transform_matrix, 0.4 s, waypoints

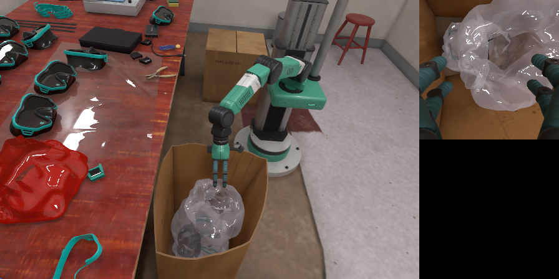R 663 -389 515, 35 8 -93, 94 -4 35, 103, tips 19 -59 147, 18 60 147, -18 60 147, -18 -59 147. Camera 1338 -478 1373, -72 3 -70, -3 100 8
matrix: 0.015 0.936 0.351 0.663 0.996 -0.045 0.078 -0.389 0.089 0.349 -0.933 0.515; gripper: 0.103; thumb: 0.019 -0.059 0.147; index: 0.018 0.060 0.147; middle: -0.018 0.060 0.147; ring: -0.018 -0.059 0.147

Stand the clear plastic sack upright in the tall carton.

matrix: 0.018 0.942 0.335 0.668 0.996 -0.048 0.081 -0.388 0.092 0.332 -0.939 0.432; gripper: 0.104; thumb: 0.019 -0.060 0.147; ring: -0.018 -0.060 0.147
